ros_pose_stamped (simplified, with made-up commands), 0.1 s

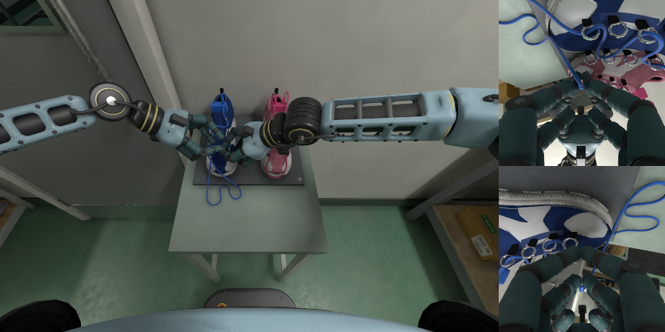R 481 50 939, 24 67 -70, -96 8 -26, 0, tips 19 -8 130, 19 6 130, -19 8 132, -19 -8 131. L 476 88 974, 12 -75 -65, 96 -8 27, 14, tips 19 15 131, 19 -15 131, -19 -15 131, -19 15 131. Base. Head 0 55. Camera 141 1 1369, 56 0 -83, 0 -100 0
right_pose: {position: {x: 0.4812, y: 0.0495, z: 0.9388}, orientation: {x: -0.659, y: 0.645, z: 0.160, w: 0.353}}
right_gripper: {position: 0.0000}
right_thumb: {thumb_x: 0.0187, thumb_y: -0.0076, thumb_z: 0.1303}
right_index: {index_x: 0.0186, index_y: 0.0057, index_z: 0.1302}
right_middle: {middle_x: -0.0186, middle_y: 0.0076, middle_z: 0.1316}
right_ring: {ring_x: -0.0186, ring_y: -0.0082, ring_z: 0.1314}
left_pose: {position: {x: 0.4761, y: 0.0877, z: 0.9738}, orientation: {x: 0.704, y: 0.573, z: -0.212, w: 0.362}}
left_gripper: {position: 0.0137}
left_thumb: {thumb_x: 0.0188, thumb_y: 0.0147, thumb_z: 0.1307}
left_index: {index_x: 0.0186, index_y: -0.0152, index_z: 0.1309}
left_middle: {middle_x: -0.0186, middle_y: -0.0154, middle_z: 0.1308}
left_ring: {ring_x: -0.0186, ring_y: 0.0149, ring_z: 0.1312}
base: {forward: 0.0000, left: 0.0000, turn_left: 0.000}
head: {pan: 0.001, tilt: 0.959}

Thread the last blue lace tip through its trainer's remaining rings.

right_pose: {position: {x: 0.4816, y: 0.0492, z: 0.9387}, orientation: {x: -0.659, y: 0.645, z: 0.160, w: 0.353}}
right_thumb: {thumb_x: 0.0187, thumb_y: -0.0064, thumb_z: 0.1299}
right_index: {index_x: 0.0186, index_y: 0.0025, index_z: 0.1294}
right_middle: {middle_x: -0.0186, middle_y: 0.0014, middle_z: 0.1291}
right_ring: {ring_x: -0.0186, ring_y: -0.0026, ring_z: 0.1288}
left_pose: {position: {x: 0.4773, y: 0.0856, z: 0.9713}, orientation: {x: 0.704, y: 0.573, z: -0.212, w: 0.363}}
left_gripper: {position: 0.0138}
left_thumb: {thumb_x: 0.0188, thumb_y: 0.0153, thumb_z: 0.1311}
left_index: {index_x: 0.0186, index_y: -0.0155, index_z: 0.1313}
left_middle: {middle_x: -0.0186, middle_y: -0.0153, middle_z: 0.1308}
left_ring: {ring_x: -0.0186, ring_y: 0.0148, ring_z: 0.1312}
base: {forward: 0.0000, left: 0.0001, turn_left: 0.000}
